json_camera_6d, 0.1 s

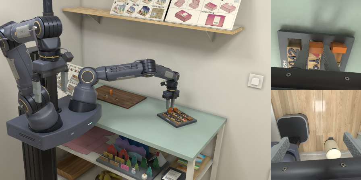R -283 11 1024, -5 93 36, -51 29 -81, 110. L 234 117 2055, -5 93 36, 83 -16 53, 28. Base. Camera 892, 5 -93 -36
{"right": {"position": [-0.283, 0.011, 1.024], "rotation": [0.859, 0.223, -0.461, -0.510, 0.288, -0.811], "gripper": 0.110}, "left": {"position": [0.234, 0.117, 2.055], "rotation": [-0.553, -0.324, 0.767, 0.831, -0.162, 0.531], "gripper": 0.028}, "base": [0.000, 0.000, 0.000]}

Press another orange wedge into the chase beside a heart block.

{"right": {"position": [-0.283, 0.011, 1.024], "rotation": [0.859, 0.223, -0.461, -0.510, 0.288, -0.811], "gripper": 0.110}, "left": {"position": [0.234, 0.126, 2.058], "rotation": [-0.553, -0.324, 0.768, 0.832, -0.163, 0.531], "gripper": 0.018}, "base": [0.000, 0.000, 0.000]}
